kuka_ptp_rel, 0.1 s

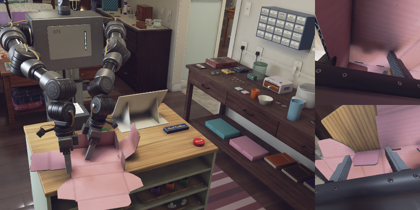R joints 89 5 -110 35 -67 8 46, 728 -214 37, 22 1 -98, -96 21 -21, 77. L joints 89 -17 -132 36 -39 42 65, 632 -116 16, -4 -33 -94, 98 -18 2, 96. Torso joints 745. Base. Camera 1722 -447 771, -77 47 -43, 49 87 7

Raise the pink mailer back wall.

R: PTP_REL {A1 0.09, A2 0.27, A3 0.30, A4 0.62, A5 -0.14, A6 -0.32, A7 0.22}
R: GRIP(64.5)
L: PTP_REL {A1 -0.02, A2 -0.03, A3 -0.07, A4 -0.08, A5 0.04, A6 0.08, A7 0.02}
L: GRIP(95.6)
